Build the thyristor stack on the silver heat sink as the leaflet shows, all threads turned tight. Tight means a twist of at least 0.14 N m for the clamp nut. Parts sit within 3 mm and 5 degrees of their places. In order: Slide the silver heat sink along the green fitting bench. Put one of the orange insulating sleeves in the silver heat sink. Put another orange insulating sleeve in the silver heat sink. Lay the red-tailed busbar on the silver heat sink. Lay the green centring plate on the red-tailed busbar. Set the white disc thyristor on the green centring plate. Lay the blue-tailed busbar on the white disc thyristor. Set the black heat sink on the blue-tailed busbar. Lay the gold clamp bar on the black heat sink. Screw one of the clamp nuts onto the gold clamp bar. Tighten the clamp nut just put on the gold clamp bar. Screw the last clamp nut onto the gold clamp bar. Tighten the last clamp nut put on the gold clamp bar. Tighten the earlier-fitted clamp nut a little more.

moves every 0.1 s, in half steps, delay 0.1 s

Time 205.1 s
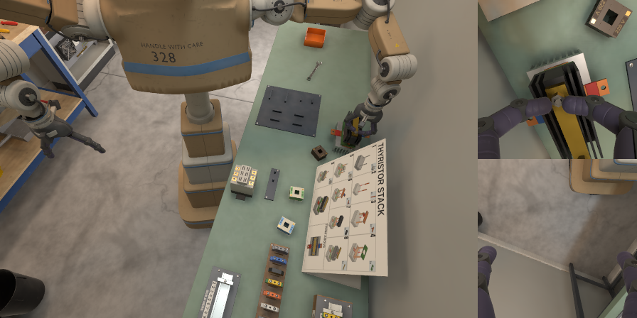C559 R379658351500600500599500510126t500426646i500574647e348555385 L616699397501600500417500556008t500513631i500489631e601603442

Li500502500
Lt500494497i500508495
Lt500486492i500519486
Lt500480486i500528475
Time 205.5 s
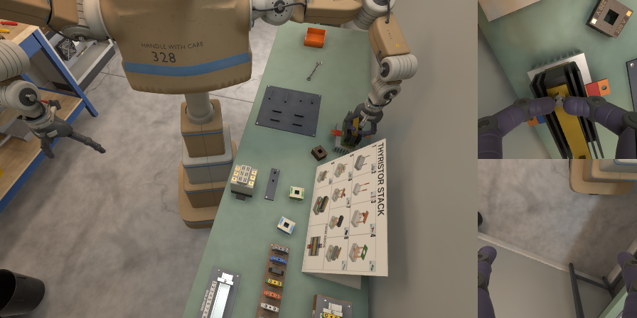C559 R379658351500600500599500510126t500426646i500574647e348555385 L616699396501600500417501556004t500511628i500490631e601603442

Lt500482488i500527477
Lt500486492i500522483
Lt500501504i500499504
Lt500500503
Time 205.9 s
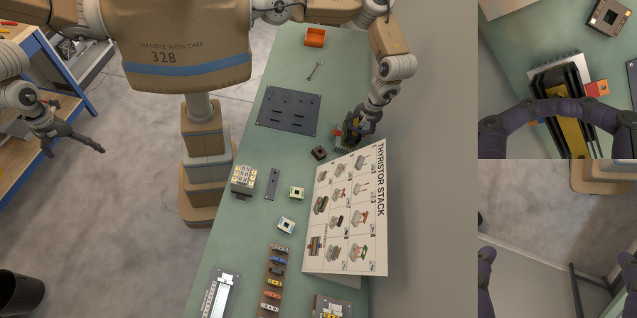C559 R379658351500600500599500510126t500426646i500574647e348555386 L616699397501600500417500556000t500507627i500496628e601603442

Li500498502
Lt500502500i500500499
Lt500494495i500513491
Lt500494495i500511492
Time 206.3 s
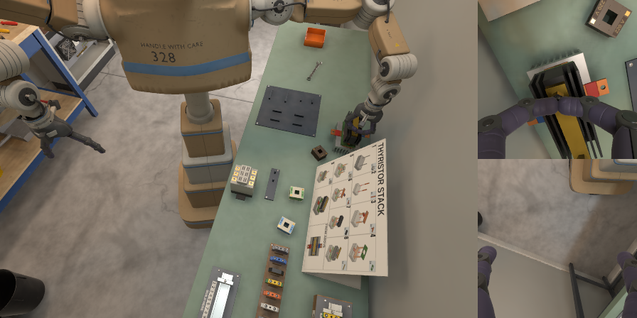C559 R379658351500600500599500510126t500426646i500574647e348555385 L616698397501600500417500556000t500508628i500495629e601603442

Lt500500499i500501498
Lt500508501i500490501
Lt500510502i500487502
hold
